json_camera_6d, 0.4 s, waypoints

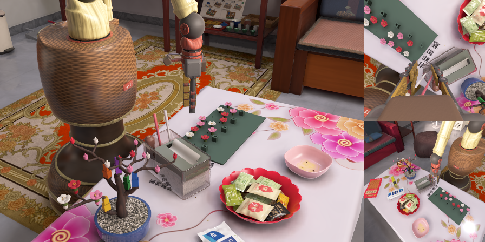R 32 -58 1335, 0 86 52, 14 51 -85, 39. Base. Camera 855, -1 -86 -51
{"arm": {"position": [0.032, -0.058, 1.335], "rotation": [0.991, -0.072, 0.116, 0.136, 0.511, -0.849], "gripper": 0.039}, "base": [0.000, 0.000, 0.000]}

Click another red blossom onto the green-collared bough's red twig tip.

{"arm": {"position": [0.089, 0.009, 1.472], "rotation": [0.988, -0.080, 0.134, 0.156, 0.508, -0.847], "gripper": 0.039}, "base": [0.000, 0.000, 0.000]}
